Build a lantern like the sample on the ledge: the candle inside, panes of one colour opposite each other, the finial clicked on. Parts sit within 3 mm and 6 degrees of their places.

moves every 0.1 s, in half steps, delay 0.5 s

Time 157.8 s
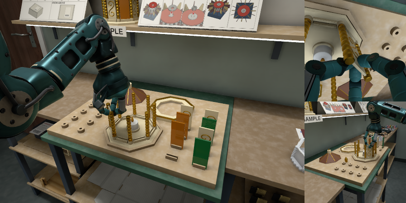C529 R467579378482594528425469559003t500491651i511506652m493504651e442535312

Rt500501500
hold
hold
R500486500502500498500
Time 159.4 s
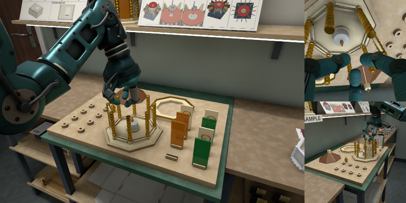C529 R480570379490594534427470561018t500483652i515509652m485509652e443535314

R600512518478512496500
R592520519481512495500
R578526518481510495500
R553532511485508495500
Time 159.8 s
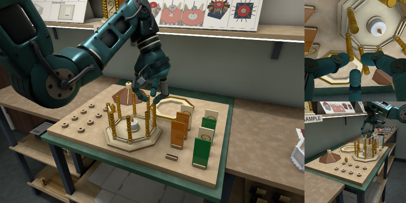C529 R501569381495598522431481570020t500481652i516509652m484509652e454531328

R527534507491506496500
R510538502
R500534500498500500500
R498522500
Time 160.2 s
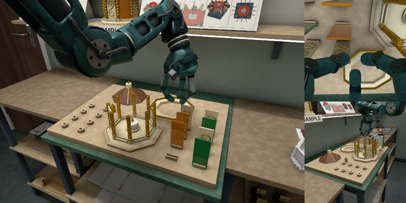C529 R522572384498600507437494578021t500481652i516509652m484509652e468523342

hold
hold
hold
Rt500502500i498499500m502499500
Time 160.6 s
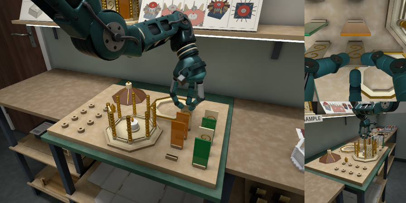C529 R527579385500600500440500580021t500481652i516509652m484509652e474517349

Rt500505500i496498500m504498500
hold
Rt500505500i496498500m504497500
Rt500505500i496498500m504497500
Rt500505500i496498500m504497500
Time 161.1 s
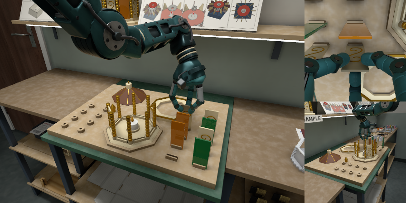C529 R527581385500600500440500580021t500481652i516509652m484509652e474517349

Rt500505500i496498500m501500500
Rt500499500i495497500
hold
Rt500502499i498499499m503498499
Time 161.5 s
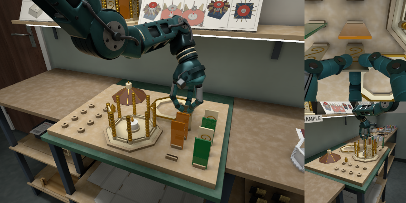C529 R527581385500600500440500580012t500487652i512507652m488507653e474517349

Rt500507497i495497496m507496496
Rt500509496i492495494m511494494
R500498500
R500486500
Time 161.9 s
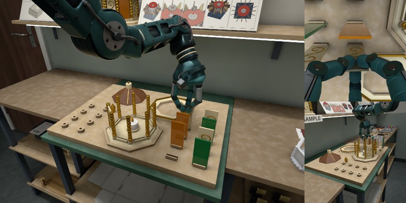C529 R527581385500600500440500580006t500490653i509505653m488507653e474517349

R500472500
R494464501500496500500
R486464501502490500500
R460468505502480498500
